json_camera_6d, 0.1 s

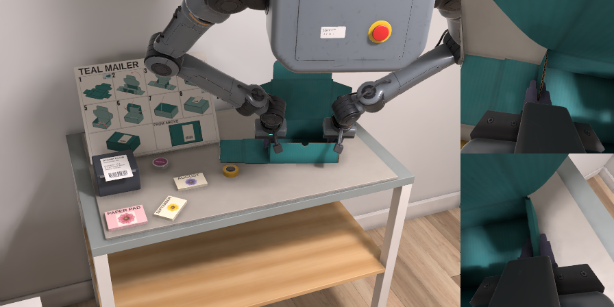R 331 -37 1843, -1 42 91, 100 0 1, 15. L 122 -35 1858, -1 43 90, 100 -1 2, 7. Base. Camera 1016, 0 -84 -55
{"right": {"position": [0.331, -0.037, 1.843], "rotation": [-0.003, -0.908, 0.419, 1.000, 0.003, 0.014], "gripper": 0.015}, "left": {"position": [0.122, -0.035, 1.858], "rotation": [-0.019, -0.901, 0.433, 1.000, -0.014, 0.017], "gripper": 0.007}, "base": [0.000, 0.000, 0.000]}

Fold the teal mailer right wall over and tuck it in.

{"right": {"position": [0.334, -0.026, 1.849], "rotation": [-0.007, -0.908, 0.420, 1.000, -0.002, 0.011], "gripper": 0.011}, "left": {"position": [0.121, -0.023, 1.859], "rotation": [-0.012, -0.898, 0.440, 1.000, -0.007, 0.012], "gripper": 0.000}, "base": [0.000, 0.000, 0.000]}
